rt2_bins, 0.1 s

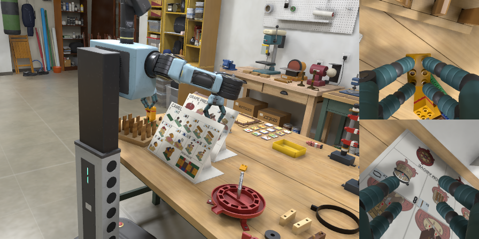R 433 -287 998, 0 1 -100, -45 89 1, 45, tips 19 -30 131, 19 31 131, -19 30 131, -19 -30 131. L 431 196 951, 0 1 -100, -39 92 1, 8, tips 19 11 130, 19 -13 130, -19 -12 129, -19 12 130. Base. Camera -875 -1071 1501, 75 58 -33, 63 -77 7

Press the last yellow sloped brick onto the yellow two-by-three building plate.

0 127 130 129 128 128 128 153 128 128 128 128 128 128 128 128 128 128 128 128 127 130 128 128 128 128 255 128 128 128 128 128 128 128 128 128 128 128 128 128 128 128
